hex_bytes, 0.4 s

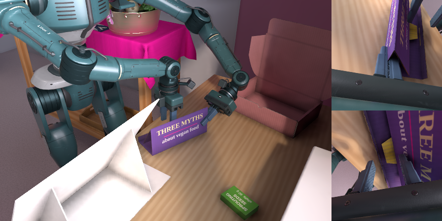R 11 617 900, 0 100 0, 56 0 -83, 45. L 137 622 901, -67 53 -51, -57 7 82, 1. Base. Camera 674, 0 54 84, 100 0 0

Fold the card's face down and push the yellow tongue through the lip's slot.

7FF7DB86080080080096F7FB8537FB8D67FA932FFF800800800
